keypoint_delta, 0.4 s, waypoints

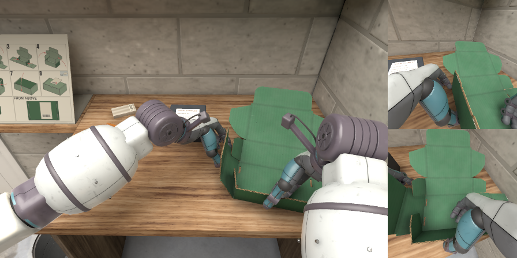R 195 521 357, -50 85 -17, 56 47 68, 58, tips 21 16 153, 30 97 154, 7 92 152. L 87 521 496, 57 80 -19, -21 -9 -97, 48, tips 21 -11 153, 22 -105 154, 9 -54 93. Base. Camera 1379, -1 65 76, 100 1 0

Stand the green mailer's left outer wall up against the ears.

R500512499493491494497500498t500502500i500503500m499505503 L512505516500483472501503483t501506500i500498500m500500500 B500500500
